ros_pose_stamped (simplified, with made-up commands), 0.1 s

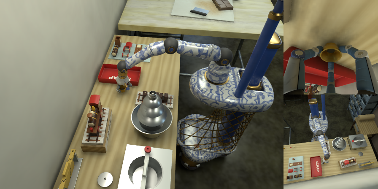R 704 49 33, 12 -18 -98, 99 9 11, 50, tips 0 -32 145, 28 17 146, -29 18 146. Base. Camera 400 1153 1212, 10 -66 -74, -99 -14 -1
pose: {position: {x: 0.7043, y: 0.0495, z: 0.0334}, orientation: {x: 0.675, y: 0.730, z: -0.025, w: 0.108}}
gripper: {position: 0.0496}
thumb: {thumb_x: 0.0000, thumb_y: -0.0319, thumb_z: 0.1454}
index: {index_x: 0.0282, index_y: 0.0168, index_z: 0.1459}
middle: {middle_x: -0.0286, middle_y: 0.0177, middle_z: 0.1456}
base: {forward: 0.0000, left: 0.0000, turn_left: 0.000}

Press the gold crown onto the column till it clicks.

pose: {position: {x: 0.7012, y: 0.0511, z: 0.0590}, orientation: {x: 0.675, y: 0.730, z: -0.025, w: 0.107}}
gripper: {position: 0.0349}
thumb: {thumb_x: 0.0000, thumb_y: 0.0075, thumb_z: 0.1228}
index: {index_x: -0.0197, index_y: -0.0105, index_z: 0.1066}
middle: {middle_x: 0.0173, middle_y: -0.0096, middle_z: 0.1097}
base: {forward: 0.0000, left: -0.0001, turn_left: 0.000}
